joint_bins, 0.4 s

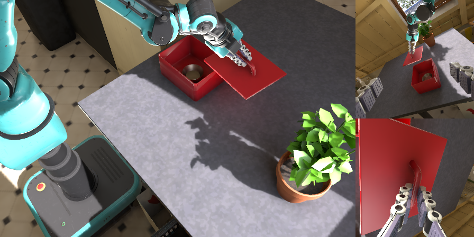R joints 31 32 136 12 56 64, 622 -478 180, 57 -14 -81, 80 -11 58, 10. L joints 17 15 142 78 96 69, 455 46 354, 19 -96 -21, -94 -11 -33, 116. Torso joints 266. Camera 85 -846 783, 34 46 -82, 75 -66 -6

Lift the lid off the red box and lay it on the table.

142 168 132 131 128 122 0 128 128 128 128 128 128 255 128
